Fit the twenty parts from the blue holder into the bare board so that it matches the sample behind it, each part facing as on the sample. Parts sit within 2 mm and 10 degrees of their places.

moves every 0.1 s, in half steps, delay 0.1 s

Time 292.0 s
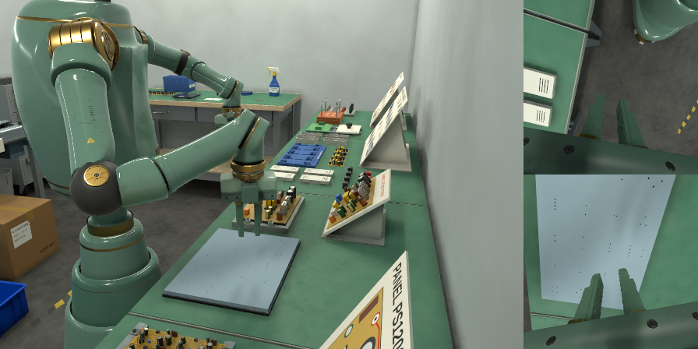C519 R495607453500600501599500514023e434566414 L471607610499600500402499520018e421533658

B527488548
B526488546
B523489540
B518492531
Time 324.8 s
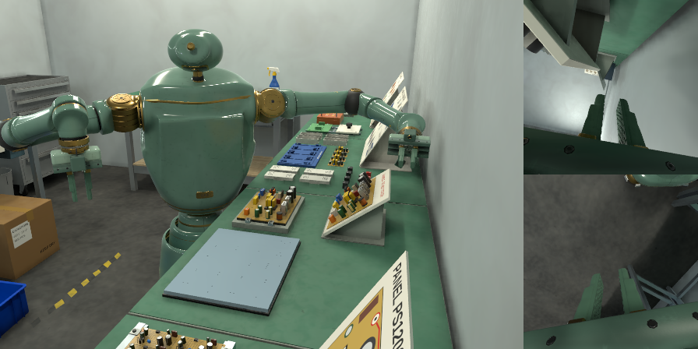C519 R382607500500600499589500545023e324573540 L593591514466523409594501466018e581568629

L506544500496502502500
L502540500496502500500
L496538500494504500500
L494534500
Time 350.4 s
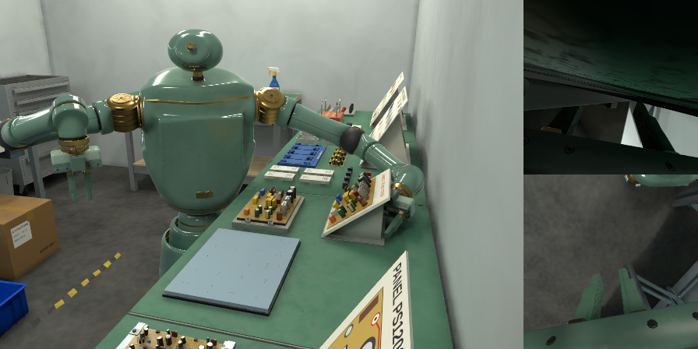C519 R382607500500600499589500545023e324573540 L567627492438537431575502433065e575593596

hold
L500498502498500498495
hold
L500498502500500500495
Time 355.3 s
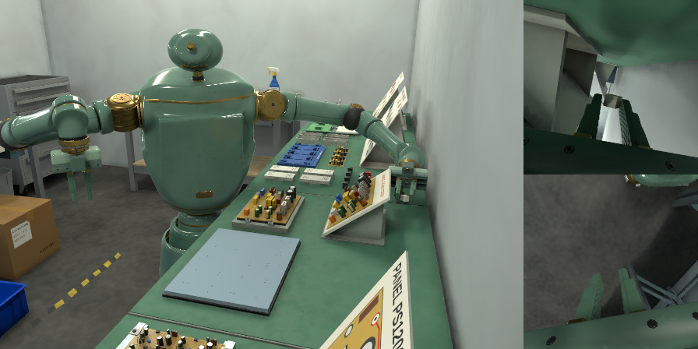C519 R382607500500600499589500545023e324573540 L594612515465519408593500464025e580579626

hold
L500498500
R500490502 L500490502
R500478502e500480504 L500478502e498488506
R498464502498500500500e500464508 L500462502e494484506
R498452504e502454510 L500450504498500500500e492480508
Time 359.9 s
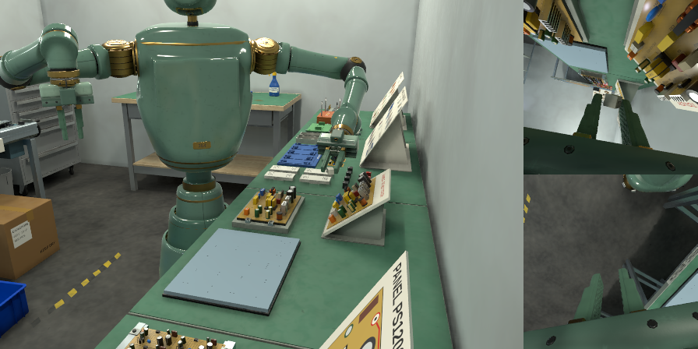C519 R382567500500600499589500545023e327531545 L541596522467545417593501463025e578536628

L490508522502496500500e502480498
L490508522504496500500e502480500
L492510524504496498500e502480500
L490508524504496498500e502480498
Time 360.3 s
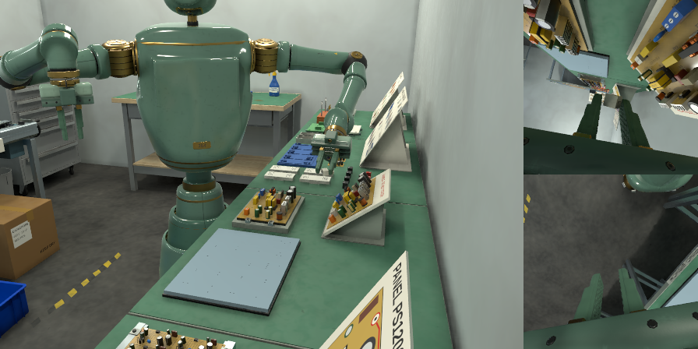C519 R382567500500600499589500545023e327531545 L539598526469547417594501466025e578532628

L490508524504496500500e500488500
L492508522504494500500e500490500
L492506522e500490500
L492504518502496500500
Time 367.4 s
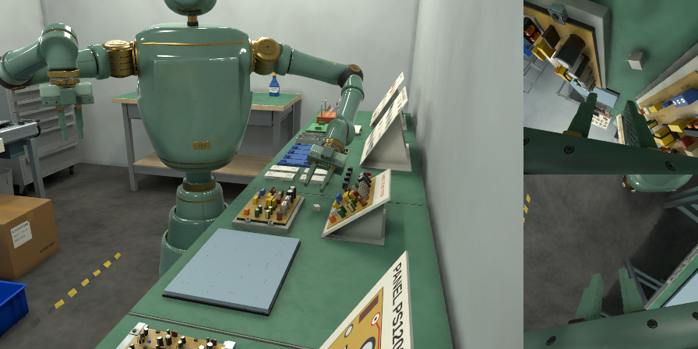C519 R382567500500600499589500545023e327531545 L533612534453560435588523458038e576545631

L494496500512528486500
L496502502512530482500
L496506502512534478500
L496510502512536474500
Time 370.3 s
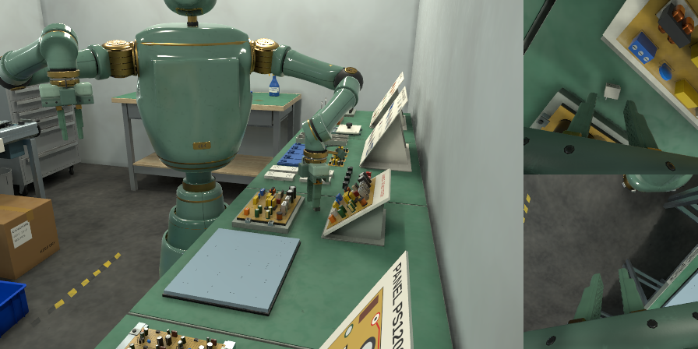C519 R382567500500600499589500545023e327531545 L534626536498600500520501402038e567545595

L500510502
L500510502
L500510502
L500510500
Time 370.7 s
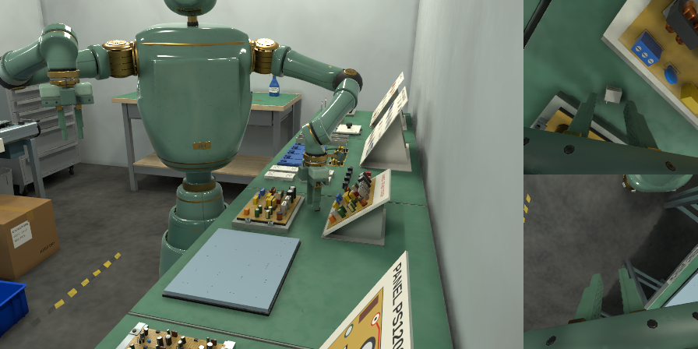C519 R382567500500600499589500545023e327531545 L534628536498600500520501402038e567546595

L500510500
L500508500
L500506502
hold
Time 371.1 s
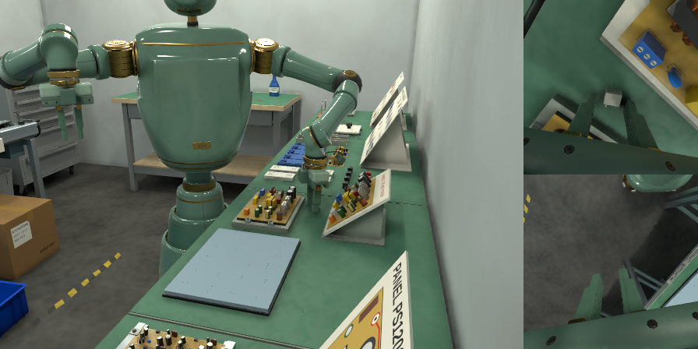C519 R382567500500600499589500545023e327531545 L534630536498600500520501402038e566547594

hold
hold
hold
L500498500
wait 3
L500498500502500500477
hold
hold
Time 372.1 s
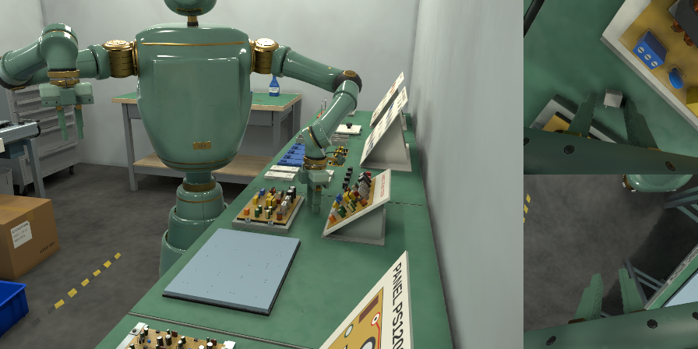C519 R382567500500600499589500545023e327531545 L534630536498600501520501402024e566547594

hold
hold
L500500502498500500495
hold
hold
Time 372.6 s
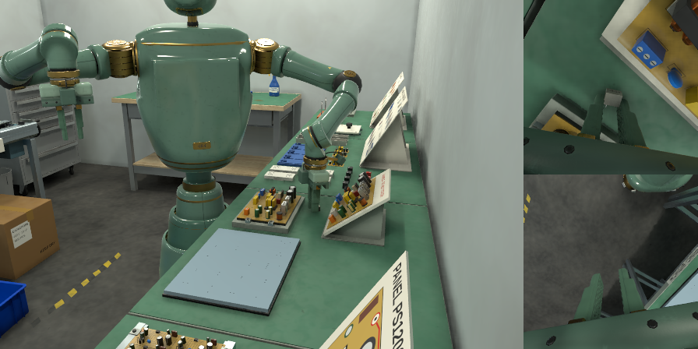C519 R382567500500600499589500545023e327531545 L534630536498600500520501402019e566547594

hold
R508500504500500498504 L500490500
R520504508502502496500 L498480502500496500500
R550510520504504490500 L492464502500482504500
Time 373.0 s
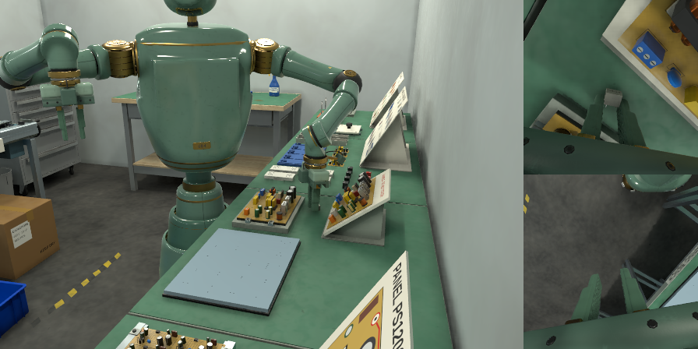C519 R384567501501600500589499545027e328532545 L534628536498600500521501402019e567546595

R582518534504504482500 L484450502500466508500
R608522544506506476500 L474444504500442514500
R622526548508508474500 L462444506502422520500
R628526550508508472500 L456448508506412524500e510494522
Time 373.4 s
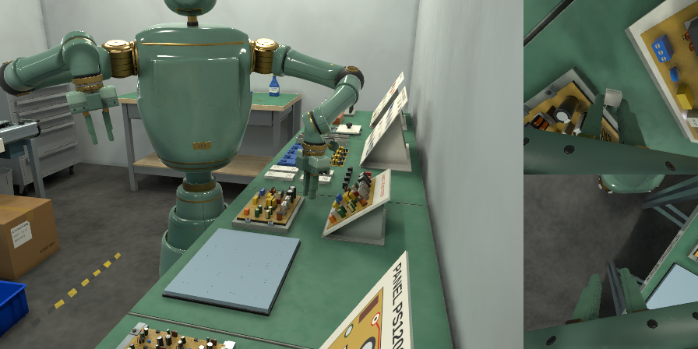C519 R405572509516599504590484541027e334536541 L529618537489599498557505418019e569544598

R632528552508506472500 L456448508508408526500
R632526552510506472500 L456450508512406526500
R632526552510508472500 L454456508516408528500
R632526552510508470500 L454460506520408530500
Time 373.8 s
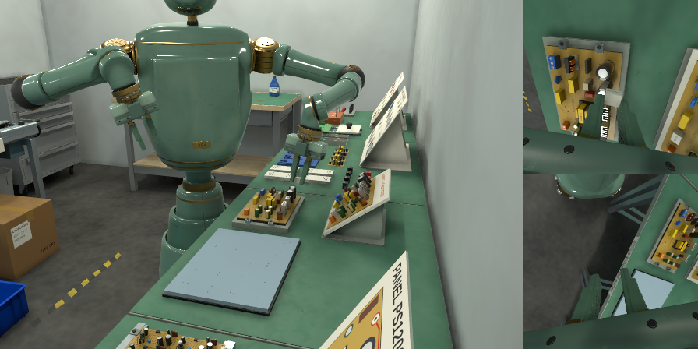C519 R432577520535593509587464534027e345546535 L519607538474596494593524472019e571544602

R630526552510508470500 L456464508524410530500
R632526552510508470500 L454470508528410530500
R632524550510508472500e582574502 L454476508530412532500
R630524550512506472500e586576512 L454484508534414534500
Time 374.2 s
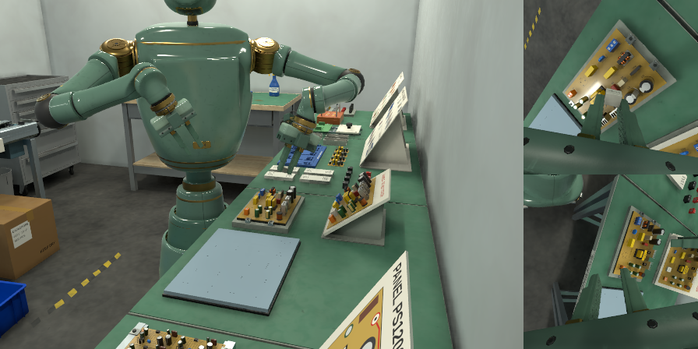C519 R459583530553584514579445527027e361559533 L510601539458590490582542538019e571548606

R624524548512506472500 L456488508538416534500
R606520542508506476500 L456492506540418534500
R584518534506506482500 L456496508544420534500
R554520520504504488500 L456502508548424536500e496524514
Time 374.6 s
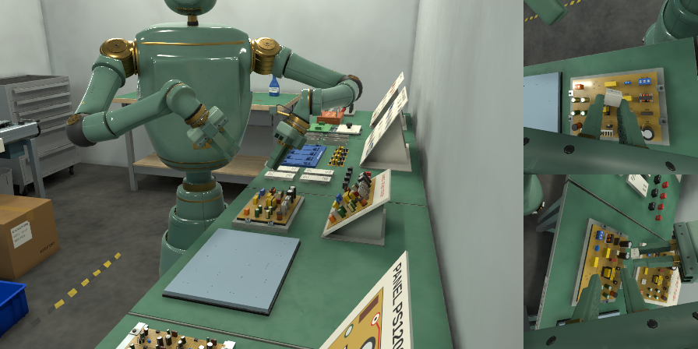C519 R482587539566573517570432519027e377571537 L501599541444582487533537587019e570553609

R528524510 L456504508548428536500
R512522504 L458506506546434534500
R504516502 L466506506542446528500
R502508502 L478504504530464520500
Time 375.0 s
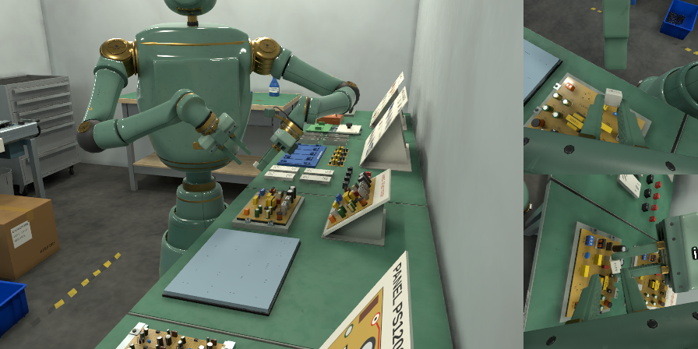C519 R486592540568571517569430518027e379575540 L492600542433573484483507598019e569559611

L490502502516482510500
L496500502506494504500
hold
hold
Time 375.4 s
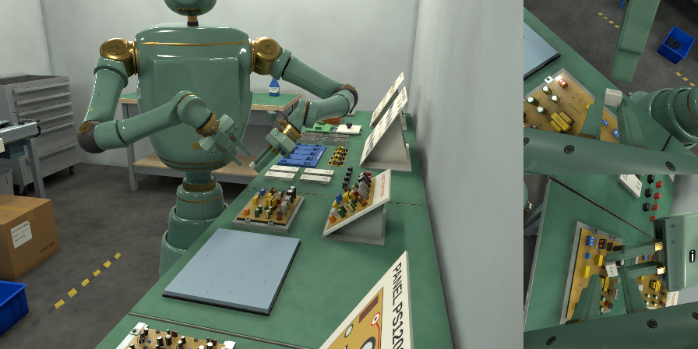C519 R486592541568571517569430518027e379575540 L491601542431570483475498597019e568560612

R500500500
R502502500
R504502502502498500500
R506504502
R506506502
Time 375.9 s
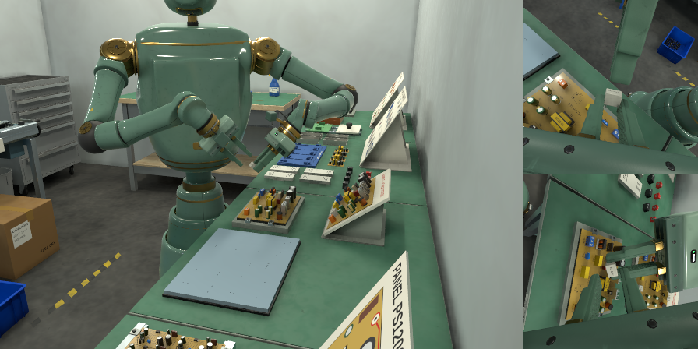C519 R487593540568571518569430518027e380575540 L491601542431571483475498597019e568560612

R506506502502500500500
R508506502
R508506502
R508508504500498500500
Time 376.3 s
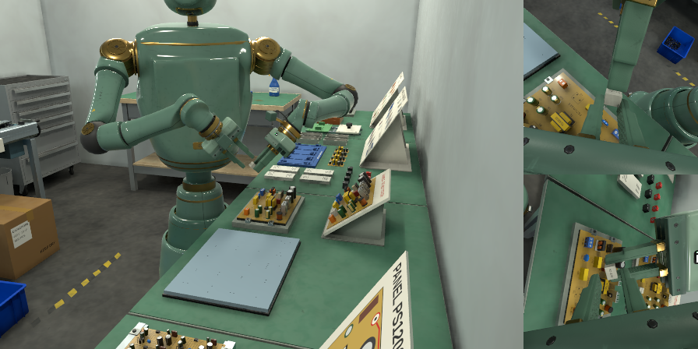C519 R488594541568571519569429517027e382576540 L491601542431571483475498597019e568560612

R508508502
R508506502
R506504502
R504504502
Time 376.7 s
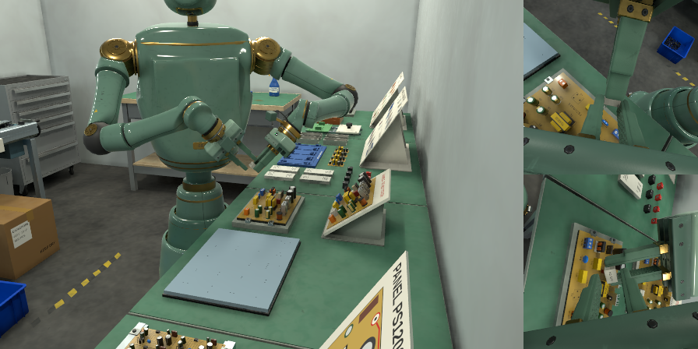C519 R490596541568571520569430518027e383577541 L491601542431571483475498597019e568560612

R504504502502500500500
hold
hold
hold
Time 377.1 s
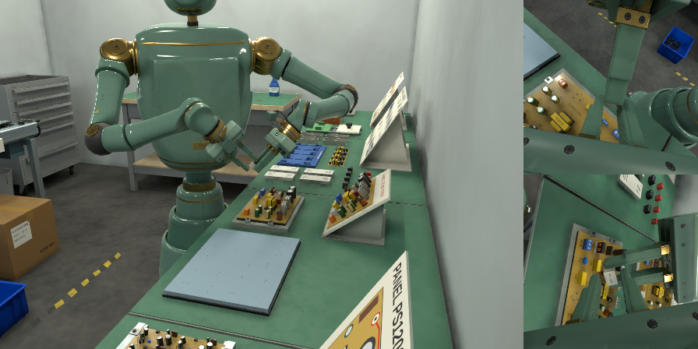C519 R491596541568571521569429518027e384577541 L491601542431571483475498597019e568560612

R500500500500500500482
hold
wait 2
R498500502498500500495
hold
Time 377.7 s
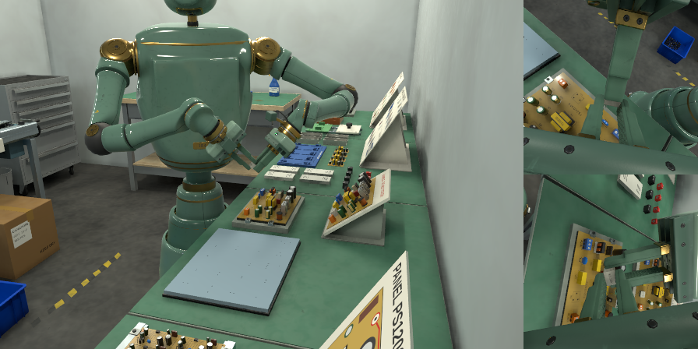C519 R491596541568571521569429518014e384577541 L491601542431571483475498597019e568560612

R500500502500500500500
hold
hold
L500498500500498500514
L500498500500498500509
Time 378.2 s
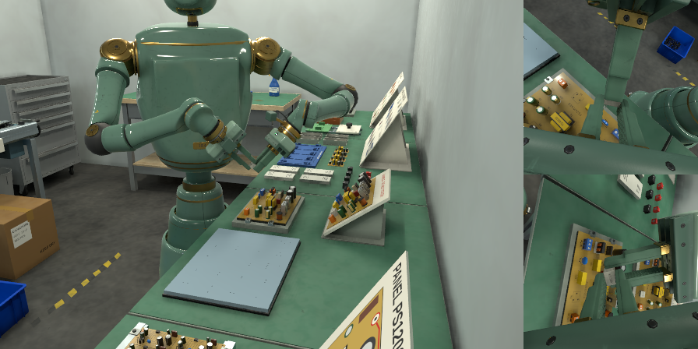C519 R491596541568571520569429518014e384577541 L491601542431571484475498597019e568560612

hold
hold
R498498500
R496496498 L504496502
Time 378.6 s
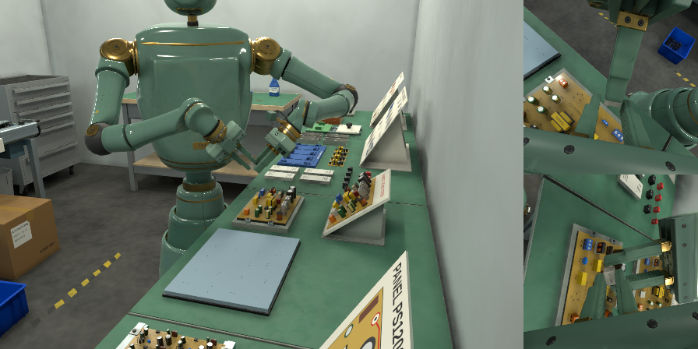C519 R491597542568571520569429518014e384577541 L491601542431571483474498597028e568560612

R496498494500504506500 L516494506500502494500
R494504488502510518500 L538494514500506484500
R496516478504518534500 L560500522500510470500
R500534466504528554500 L584512530500514454500
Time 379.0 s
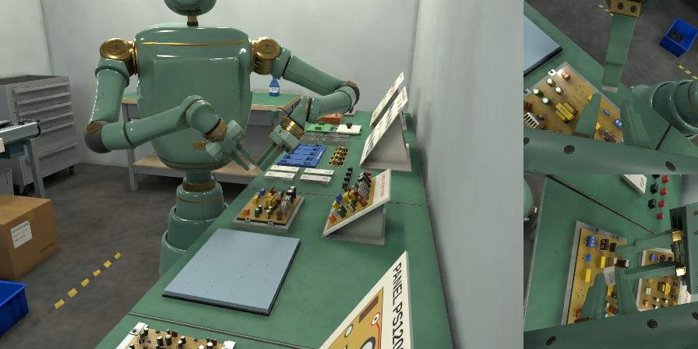C519 R490598539560578517578438511014e386573538 L498600545439578485478501598028e571555614

R502544458502538566500e590436470 L602522536502518442500
R502546454498544572500 L612526542506522436500
R500544456494544568500 L610524540510524436500
R500536462490538556500 L600518536510522442500
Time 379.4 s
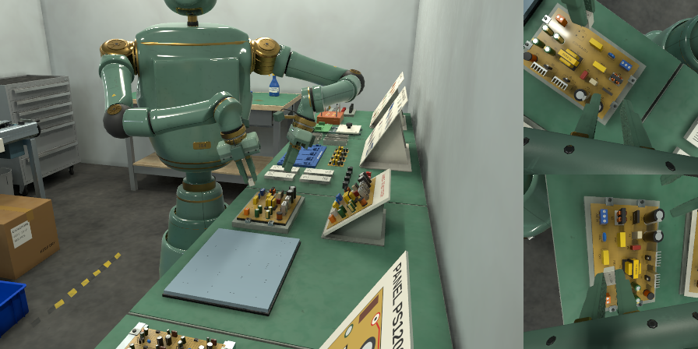C519 R490608530519598506597482485014e407559534 L520605553475597494495504600028e574546615

R500530472490528540500 L578514528510518452500
R500528486492516522500 L550508520506512468500
R500526494496506510500 L524504510504506484500
R498522500498502502500 L508500504
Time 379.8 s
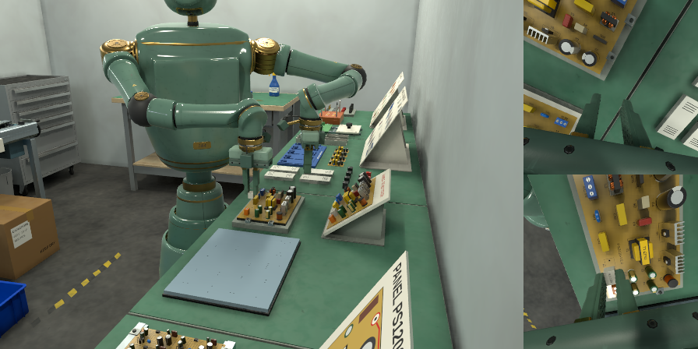C519 R490614526500600499596500472014e418556537 L532607557498600500505500600028e575543615

R498514500
hold
R500502502
hold
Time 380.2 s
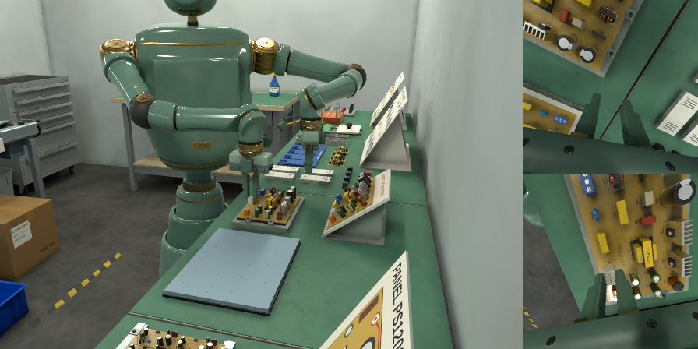C519 R490616526500600499596500471014e418557538 L532607557499600501505499600028e575543615

hold
R500500500
R500504500500500502500
R500508502
R500510502
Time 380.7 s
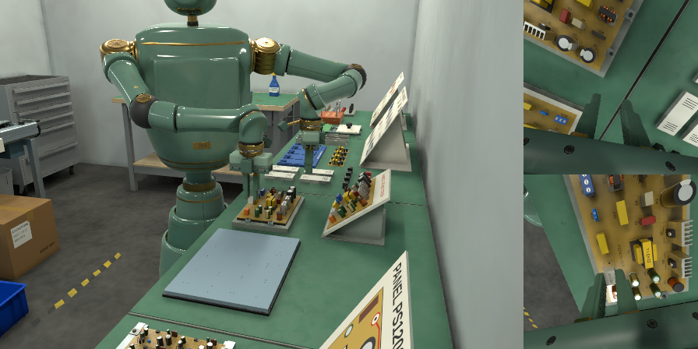C519 R490617526499600499596501471014e419557538 L532607557499600501505499600028e575543615

R500510502
R500510500
R500508500
R500506500
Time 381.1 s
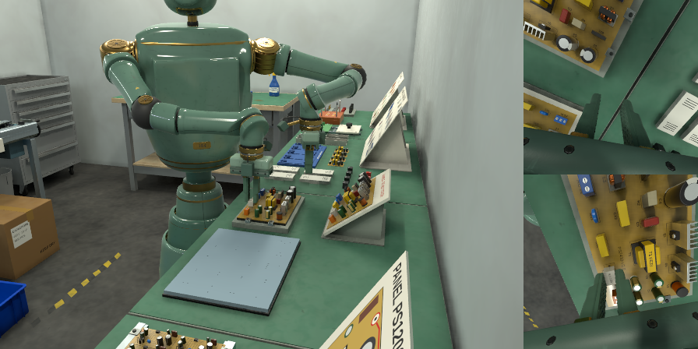C519 R490619526499600499596501471014e419558539 L532607557499600501505499600028e575543615

R500504502
R498504502
R498506502
R498510500
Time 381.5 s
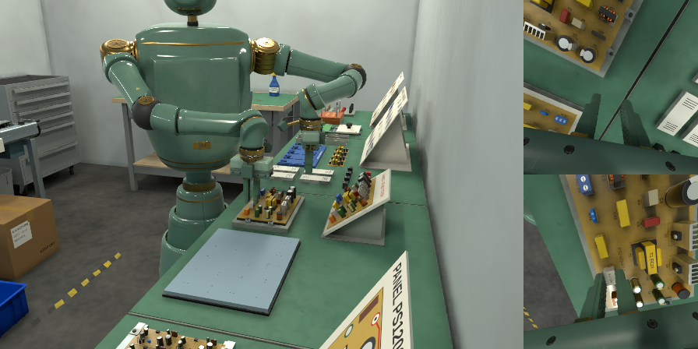C519 R490620526499600499596500471014e419558539 L532607557499600501505499600028e575543615

R500500500
hold
hold
hold
